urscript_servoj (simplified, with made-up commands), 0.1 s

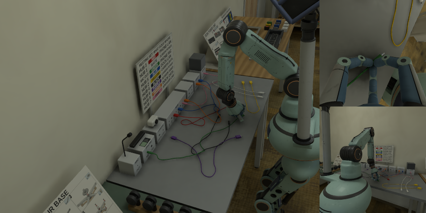R joints -1 42 131 120 -32 58, 268 -107 815, -25 -46 -85, -96 2 27, 5, tips 0 -8 133, 10 6 130, -10 7 132. Torso joints 303. Base. Camera -65 1486 1977, 40 -73 -55, -90 -42 -9
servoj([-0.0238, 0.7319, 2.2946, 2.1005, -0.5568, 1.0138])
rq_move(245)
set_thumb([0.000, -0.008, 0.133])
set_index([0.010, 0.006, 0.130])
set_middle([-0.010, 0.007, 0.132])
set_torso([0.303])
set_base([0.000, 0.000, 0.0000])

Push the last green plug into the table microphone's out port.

servoj([-0.0245, 0.6996, 2.3046, 2.1332, -0.5699, 0.9761])
rq_move(255)
set_thumb([0.000, -0.003, 0.129])
set_index([0.006, 0.004, 0.129])
set_middle([-0.004, 0.002, 0.128])
